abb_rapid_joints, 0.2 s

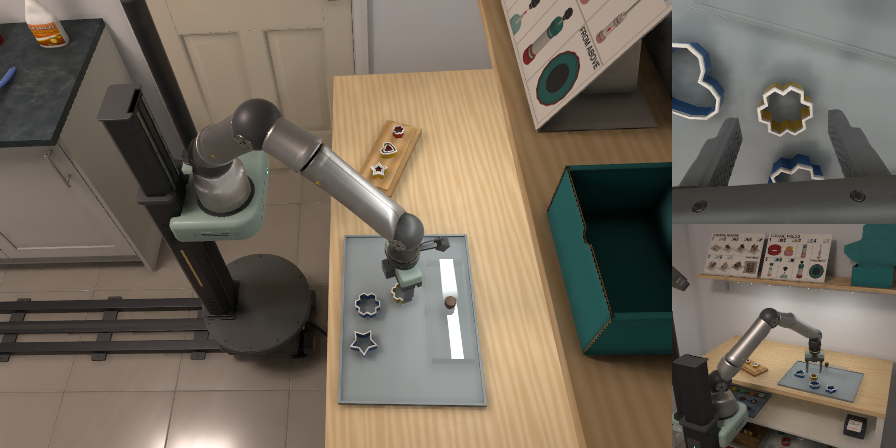R joints 45 38 16 88 -12 55 -44, 514 -323 942, 0 0 -100, 31 -95 0, 65. Torso joints 511. Camera 445 -937 2087, -6 57 -82, 100 1 -7
MoveAbsJ [45.4,37.8,16.1,88.5,-11.9,55.4,-43.8], vmax, fine, tool0;
g_MoveTo 65.4;
Set_torso [511.0];

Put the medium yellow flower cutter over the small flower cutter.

MoveAbsJ [45.3,38.2,16.0,88.6,-12.1,54.8,-43.7], vmax, fine, tool0;
